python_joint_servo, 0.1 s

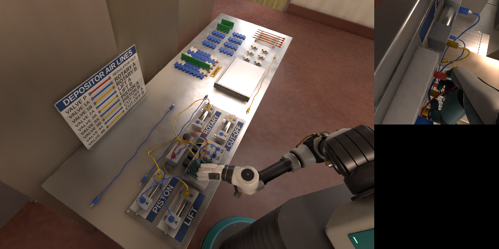R joints -40 22 116 -64 -45 21, 275 -417 910, 22 -89 -40, 97 22 3, 12, tips 17 28 107, 17 66 107, 7 43 72, -10 40 65, -22 40 57. Torso joints 411. Base. Camera 456 -78 1688, -21 -55 -81, -96 26 7
arm.servo_j([-0.699, 0.376, 2.028, -1.117, -0.786, 0.364])
arm.gripper.move(0.012)
arm.move_thumb(0.017, 0.028, 0.107)
arm.move_index(0.017, 0.066, 0.107)
arm.move_middle(0.007, 0.043, 0.072)
arm.move_ring(-0.010, 0.040, 0.065)
arm.move_little(-0.022, 0.040, 0.057)
torso.move(0.411)
base.move(0.000, 0.000, 0.000)

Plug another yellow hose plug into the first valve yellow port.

arm.servo_j([-0.702, 0.318, 2.074, -1.116, -0.782, 0.291])
arm.move_thumb(0.018, 0.028, 0.106)
arm.move_middle(0.007, 0.043, 0.074)
arm.move_ring(-0.010, 0.040, 0.066)
arm.move_little(-0.022, 0.040, 0.058)
